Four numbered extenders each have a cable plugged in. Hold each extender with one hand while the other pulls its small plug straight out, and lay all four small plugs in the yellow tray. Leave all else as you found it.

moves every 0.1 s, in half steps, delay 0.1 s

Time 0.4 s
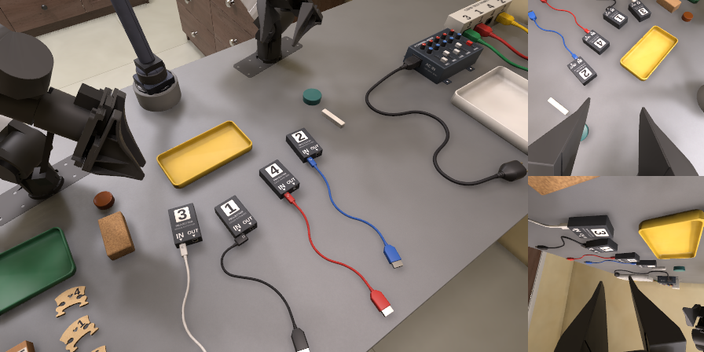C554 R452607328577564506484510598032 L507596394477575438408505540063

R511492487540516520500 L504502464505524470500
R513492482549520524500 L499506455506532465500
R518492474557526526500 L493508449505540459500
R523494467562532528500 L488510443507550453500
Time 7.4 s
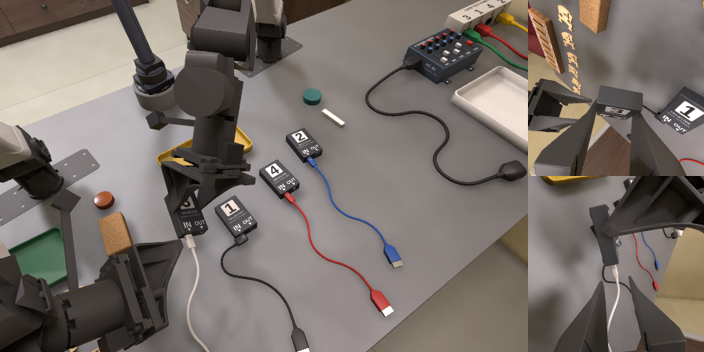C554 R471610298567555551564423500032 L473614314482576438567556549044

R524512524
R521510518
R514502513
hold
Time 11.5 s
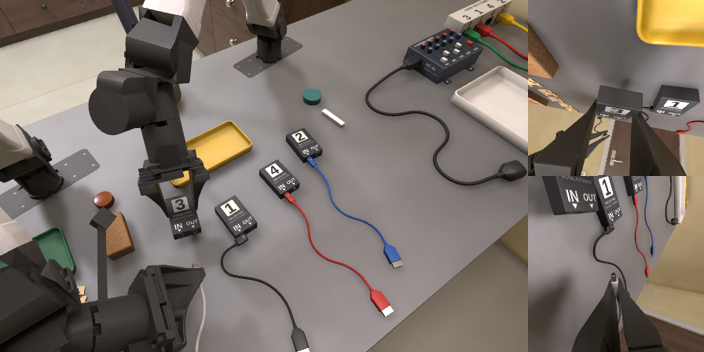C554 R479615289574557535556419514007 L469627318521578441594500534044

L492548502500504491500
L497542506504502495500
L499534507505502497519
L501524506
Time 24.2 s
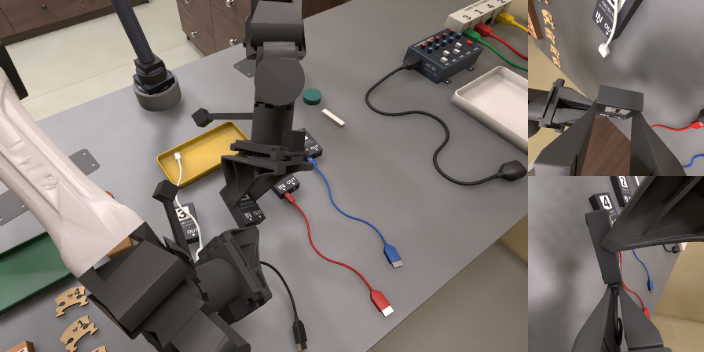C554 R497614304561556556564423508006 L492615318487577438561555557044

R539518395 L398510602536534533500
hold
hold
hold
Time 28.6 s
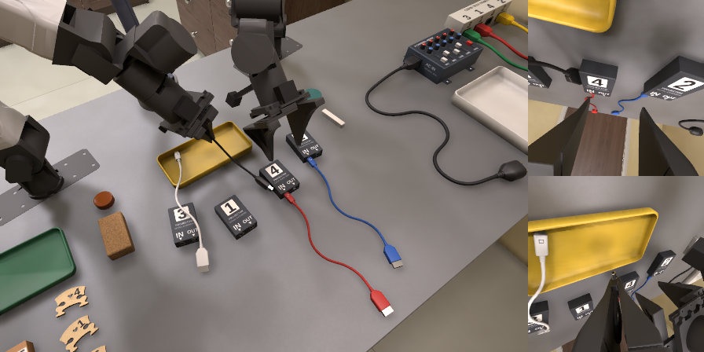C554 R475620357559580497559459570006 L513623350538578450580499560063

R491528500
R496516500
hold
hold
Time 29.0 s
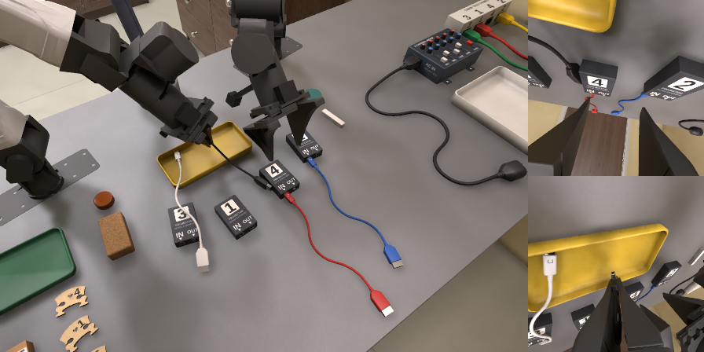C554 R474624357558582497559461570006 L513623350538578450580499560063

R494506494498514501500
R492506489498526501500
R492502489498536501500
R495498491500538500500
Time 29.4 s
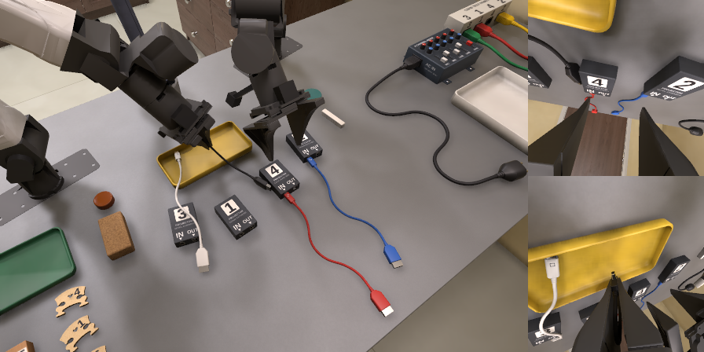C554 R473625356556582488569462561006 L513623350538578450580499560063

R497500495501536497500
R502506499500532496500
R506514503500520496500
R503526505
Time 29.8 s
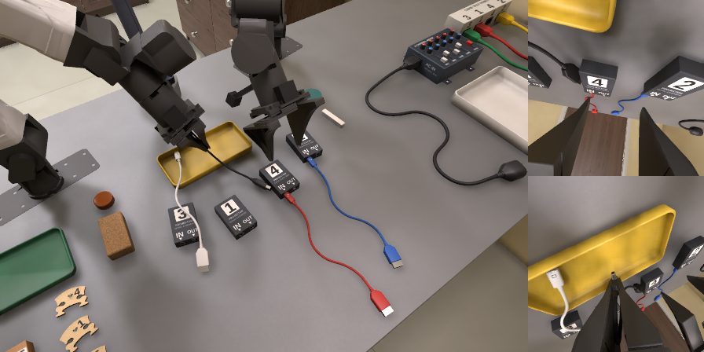C554 R473626355554581477579459546006 L513623350538578450580499560063

R498530501
R490530498498500505500
R492520498
hold
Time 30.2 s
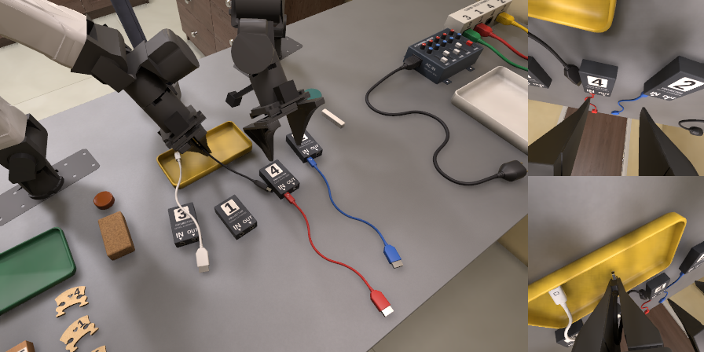C554 R473630355553582477580461545006 L513623350538578450580499560063

hold
hold
hold
R502502504500500500515 L490500494502500499500
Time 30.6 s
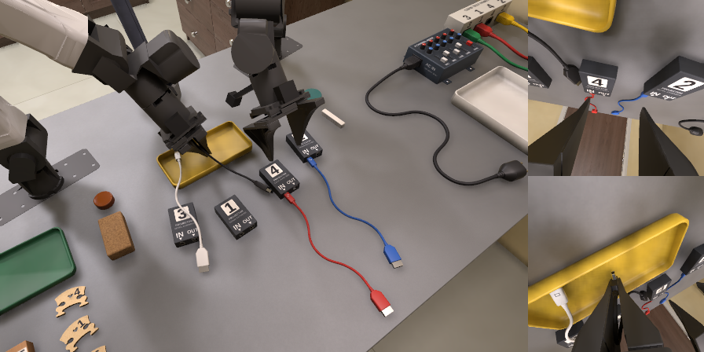C554 R473630355553582477580461546009 L513623350538578450580499560063

R506498503 L481502485501498497500
R504492503498500501500 L475500475503498496500
R495488498497500504500 L472498472
R482472492498500505500 L478498476502502499500
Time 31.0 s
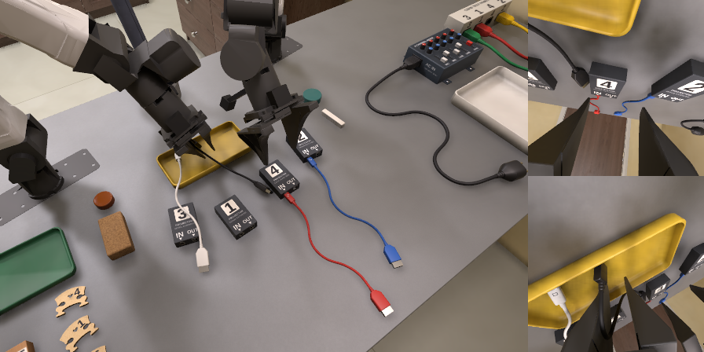C554 R472629355551583476581463546021 L508623346539578451580498560063

R472454486500500504511 L486500487500502500500
R470436486504496500500
R474428485510490497500
R490430481518484491500
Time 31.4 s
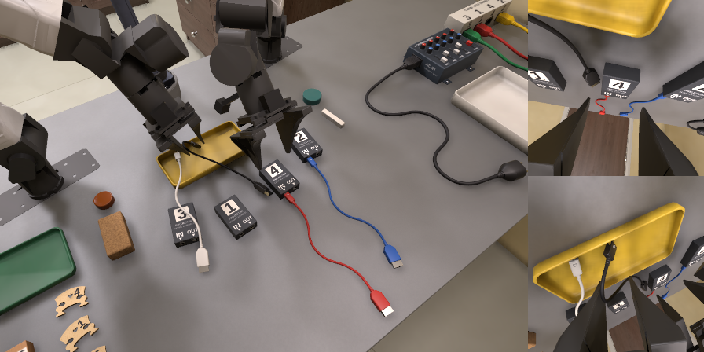C554 R466620353551584480580463547032 L507623345539578451580498560063

R511436474526482484500
R530452463533484485500
R545462453535486486500
R555470437538490486500
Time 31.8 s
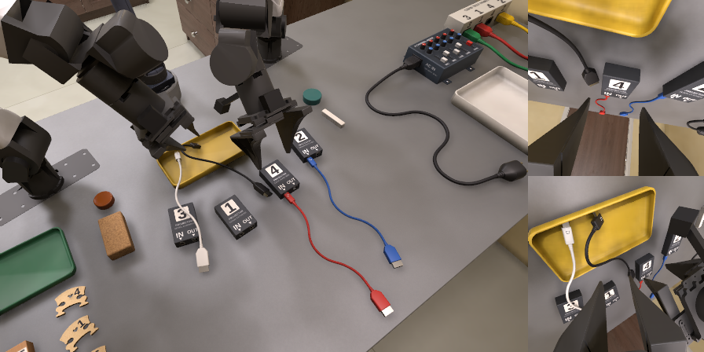C554 R470611346558582503572448546032 L507623345539578451580498560063

R559478428540492490500
R561484427540494494500
R564488434539496497500
R566488437540496499500
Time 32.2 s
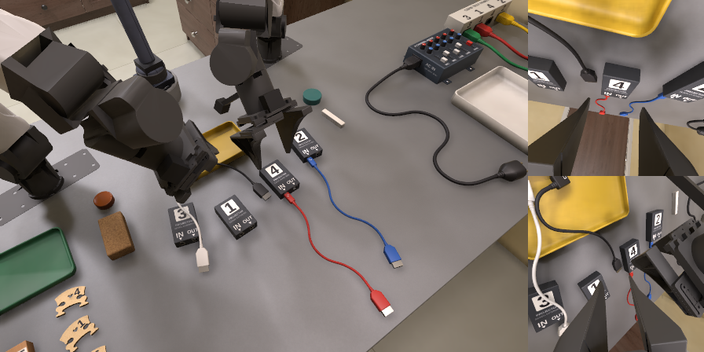C554 R483608332560575529568433530032 L507623345539578451580498560063

R569488443542494498500
R574490447542494498500
R582492450542496498500
R589494455536496499500
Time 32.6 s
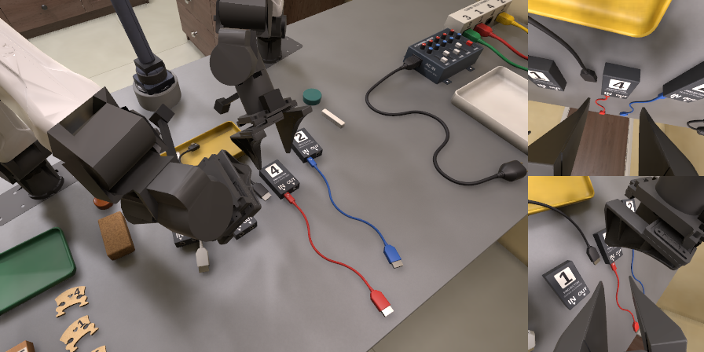C554 R497605323560564548566427515032 L507623345539578451580498560063

R589496466529496498500
R578500481519496497500
R562508492
R540510506504498500500
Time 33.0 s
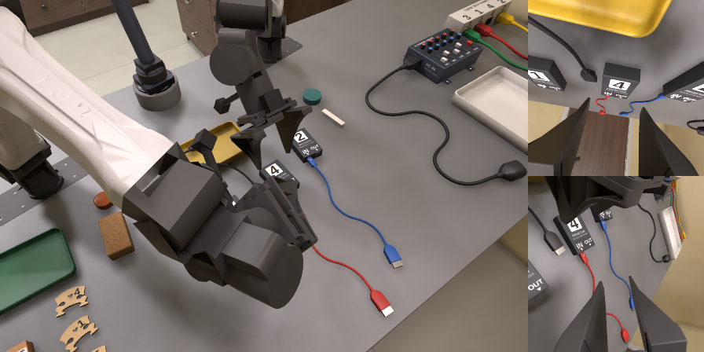C554 R512605318560556557564424508032 L507623345539578451580498560063

R523508513
R509506509500498500500
R506504503
hold
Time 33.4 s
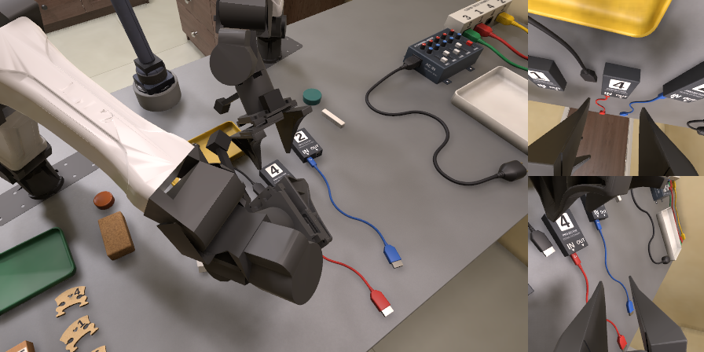C554 R514605319559556558564424508032 L507623345539578451580498560063

hold
L500508496500500500493
L505516493
L507526492498500501500
L509536495
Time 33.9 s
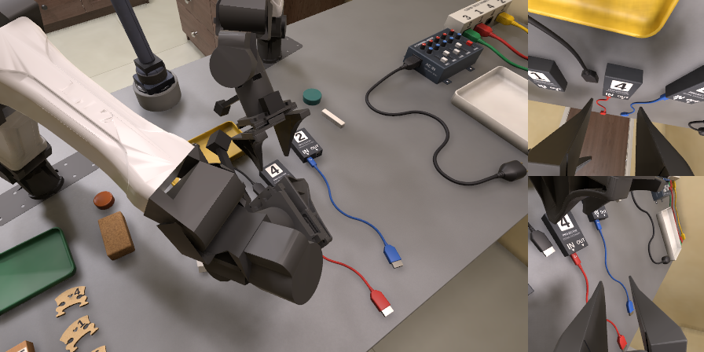C554 R514605319559556558564424508032 L508625344538577449580499560056

L512544501
L508546502
L506542506504500500500
L505534509504500500460
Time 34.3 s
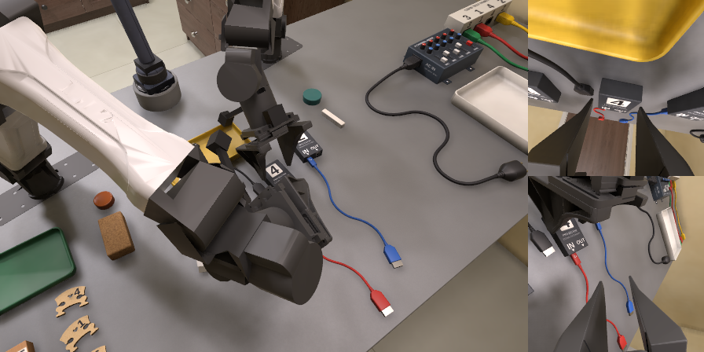C554 R514605319559556558564424508032 L509632344539578450580499560056

L504524507504500500460
L501516506504500500460
L502516508504500500490
L504516507504500500490
L502516508504500500490
hold
L503510505
L503500501503500501500
L501482497499502503500
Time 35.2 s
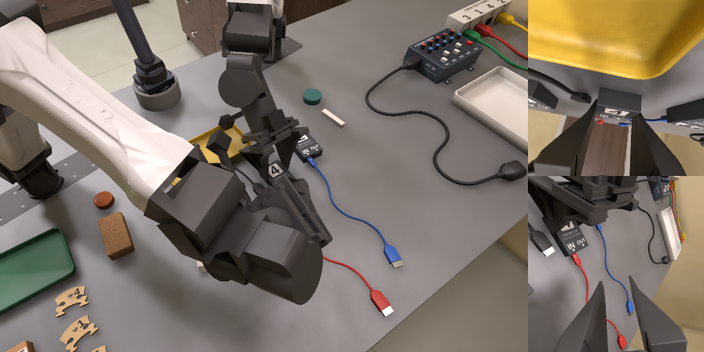C554 R514605319559556558564424508032 L509632344539578450580499560044

L497462495497502506500
L493444488492502515500
L489430479487502527500
L491428471482502534500
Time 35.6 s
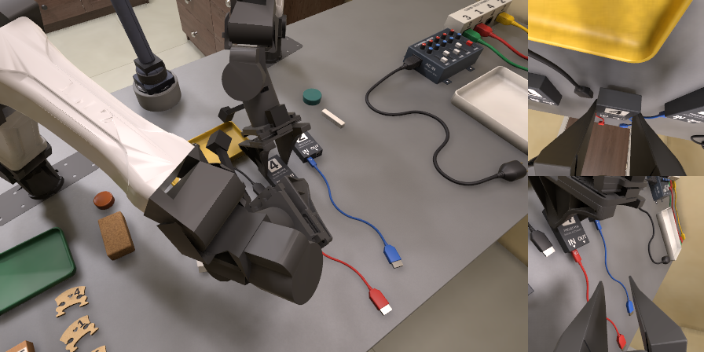C554 R514605319559556558564424508032 L507625344527582449580510559044

L493432470480500538500
L498440471477498537500
L504444473479498536500
L508448473477500537500
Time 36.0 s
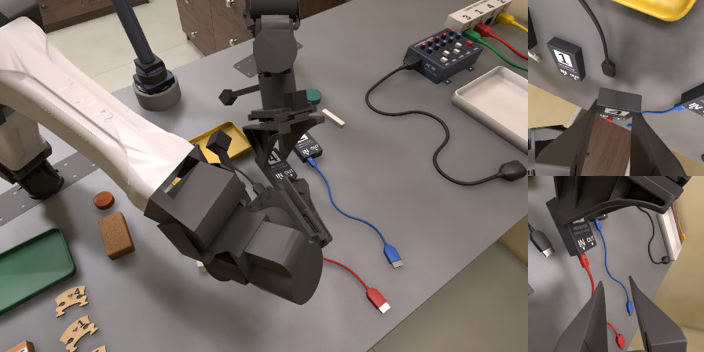C554 R514605319559556558564424508032 L507618341507581442574535557044

L510452472480498538500
L515458474481496537500
L519464476484496534500
L524472476485496524500
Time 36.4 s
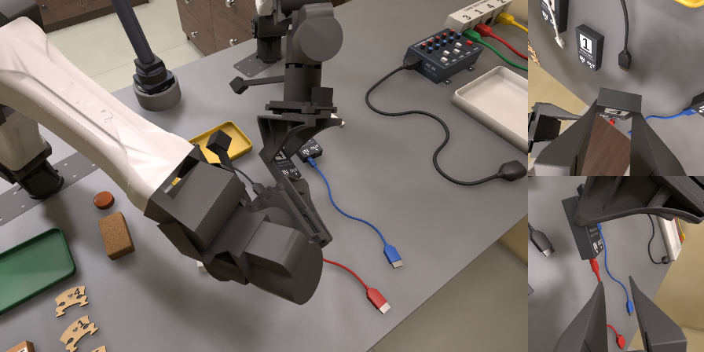C554 R514605319559556558564424508032 L509614339490578438564553556044

L524480478489494513500
hold
L509486484
L505486484
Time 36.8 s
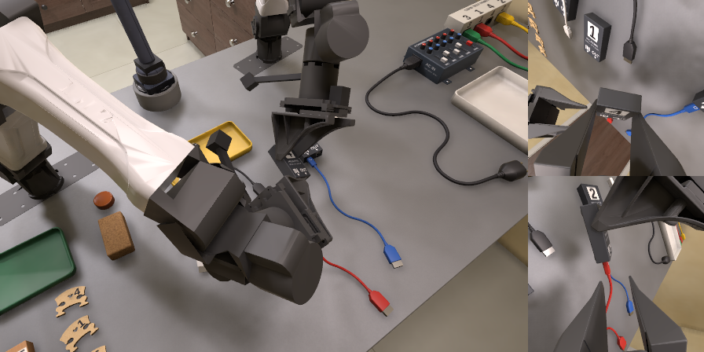C554 R514605319559556558564424508032 L512614338488576436560557557044

hold
hold
R500502504
R494504510499500498500
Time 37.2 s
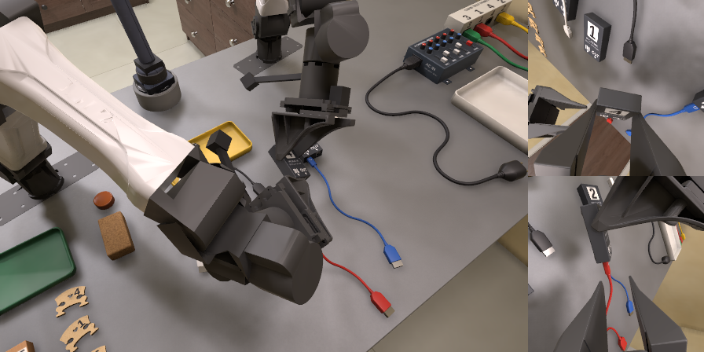C554 R514605319559556558564424508032 L512614338488576436560557557044

R493516517
R499524523
R511528526500500500500
R520528525
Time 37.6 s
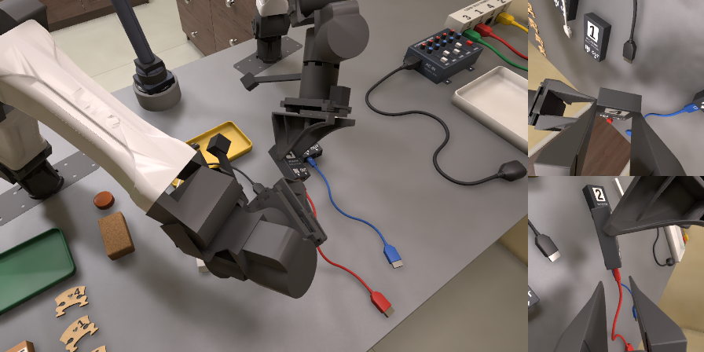C554 R514610323559556558565424508032 L512614338488576436560557557044

R520528521
R516532517500502504500
R508532511
hold
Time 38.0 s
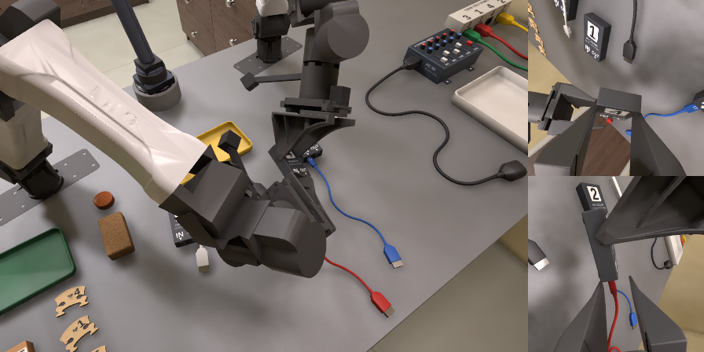C554 R517612326560555557563423508032 L512614338488576436560557557044

hold
R497516504502500504468
hold
hold
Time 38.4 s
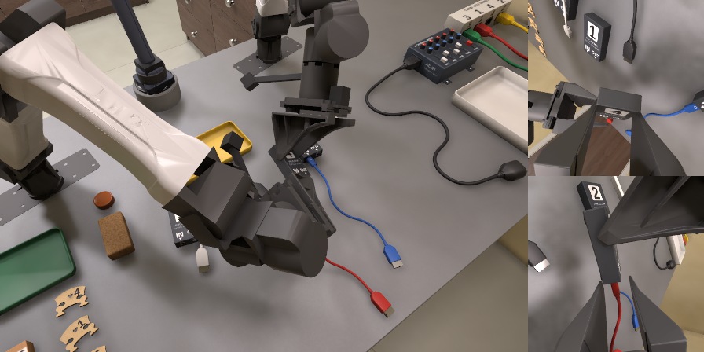C554 R517613326560556558564423508007 L512614338488576436560557557044

R500514504
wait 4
R506512490496504500500 L492490498497502504500
R514510475490508498500 L481496510502506508500
R518510466486510496500 L471500522507508512500
R522512452481512494500 L462502534513510516500
R527512440477516492500 L452506546518514520500
R533514426472520490500 L440508557522516524500
R537516412469524489500 L430510569527518529500
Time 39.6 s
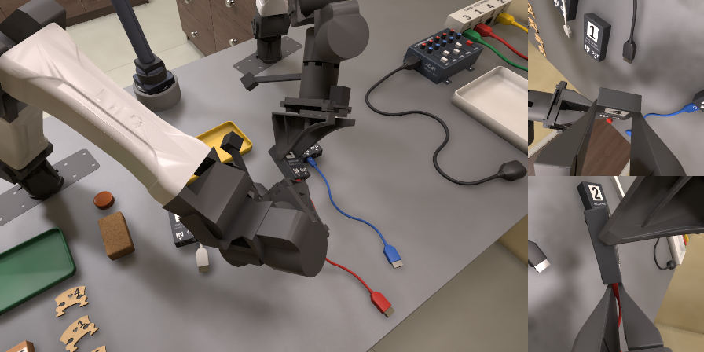C554 R517613325561556556564423508007 L511614339487577437560556557044

R541518399464528488500 L420514579531520533500
R545520385460530485500 L409514589533522537500
R549520374456534485500 L402516597537526539500
R547518375458534484500 L402516597537526539500
R533508410
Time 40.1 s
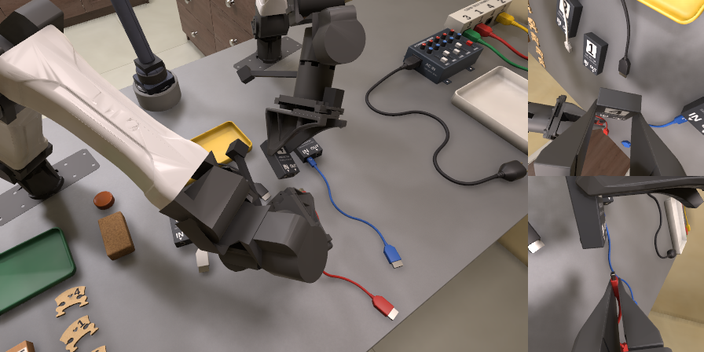C554 R521615313569560541561422511007 L502616348473582449558556559044

R520506462486510494500
hold
hold
hold
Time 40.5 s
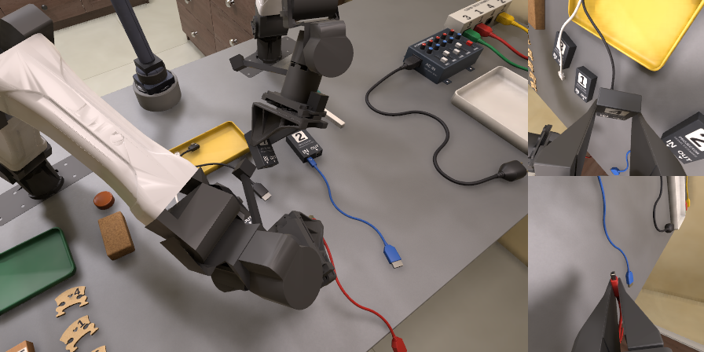C554 R522616309571560535560421513007 L499618352469583454557555561044

hold
hold
L509494491495500482500
L527504479492496459500
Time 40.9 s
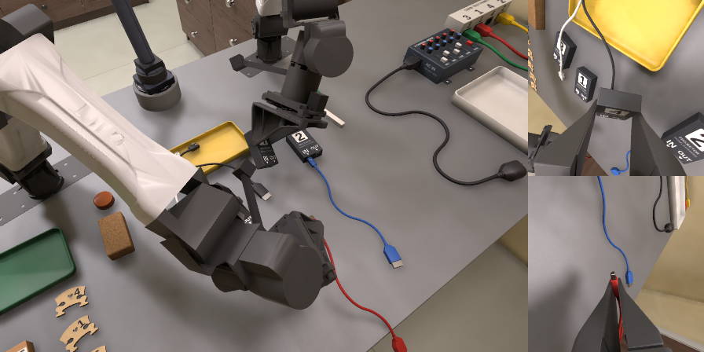C554 R522616309572560535560421513007 L500618351472584454559553561044

L539510470490494439500
L540508465490496430500
L536510465492498425500
L531512465493500427500
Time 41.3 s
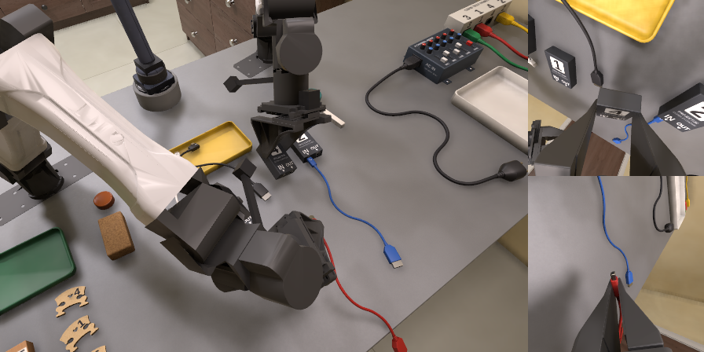C554 R522616309572560535560421513007 L508622347513586451574524563044

L515520465492502438500
L500528470495504453500
L492540489499504473500
L491548505505504488500
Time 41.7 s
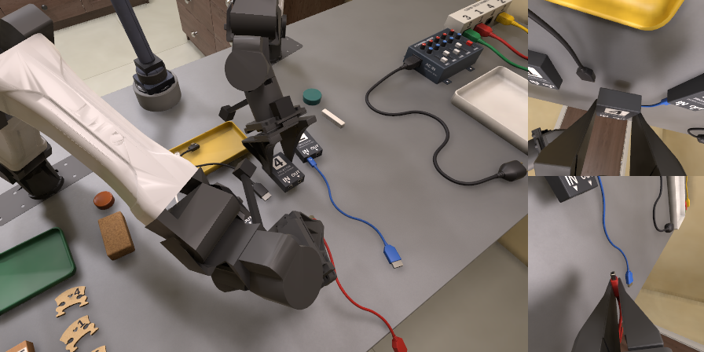C554 R522616309572560535560421513007 L509628343539577449579500561044

L493542513507504496500
L498530510505502497512
L498516505
L499516507
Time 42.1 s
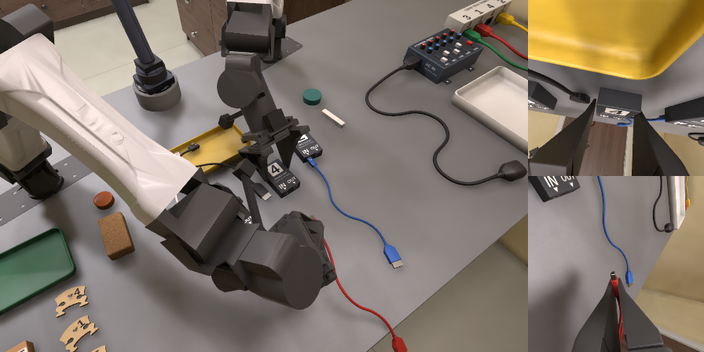C554 R522616309572560535560421513007 L509632344539577450580498560056

L499514507504502500500
L498508505
L498496501502500499500
R507504501 L499482498
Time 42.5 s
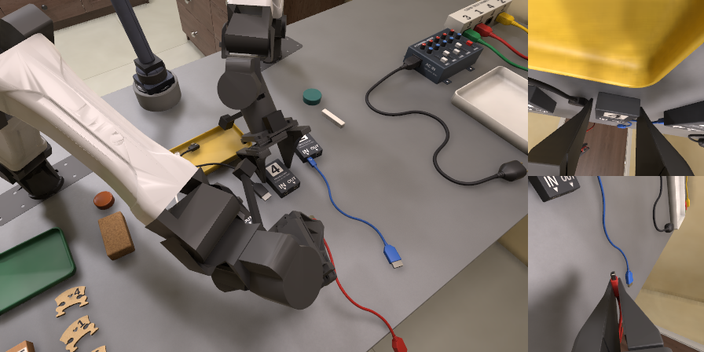C554 R522616309572560535560421513007 L509633345539578451580498560056

R498498510492498498500 L499462498
R484496525488496499500 L500444500
R466494543480496501500 L504436503496504502500
R455490556474496502500 L510442510495508503500
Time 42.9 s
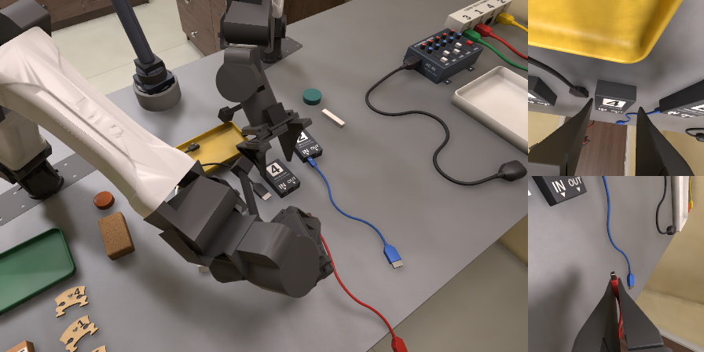C554 R519617313570563533561423518007 L509626346539579452580497560056

R444484573467494502500 L521462534493514504500
R432482586463492504500 L536482560493518504507
R424488595463490506500 L545500585499518503500
R416496597464490510500 L544508592501514502500
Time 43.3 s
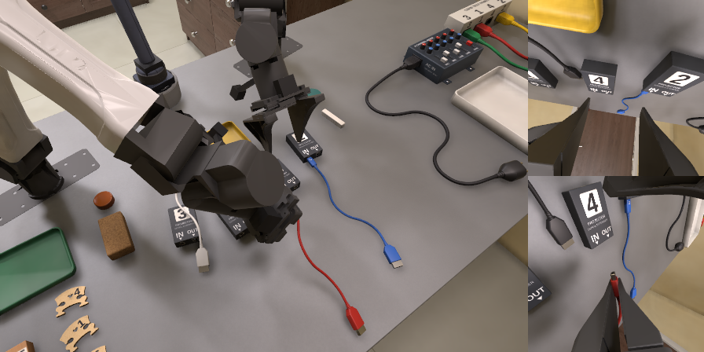C554 R507614329567572521562431538007 L515622356532578446586500551063

R410500595465492512500 L535510574
R407498593464494513500 L525508550500500500500
R411496593464494510500 L514504526
R419498591466492504500
